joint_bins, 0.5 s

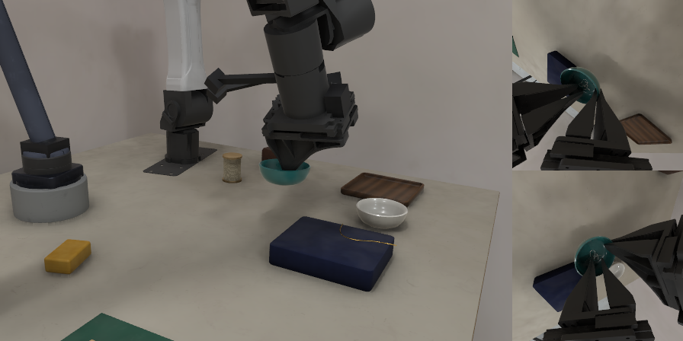R joints 47 25 86 45 81 59, 324 77 86, 16 39 -91, 14 90 41, 13. L joints 25 -5 123 37 77 35, 312 113 76, 27 -38 -89, -7 91 -41, 4. Camera 462 -525 267, -28 91 -30, 95 30 3

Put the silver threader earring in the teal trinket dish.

128 121 114 156 127 127 45 128 128 128 128 128 128 0
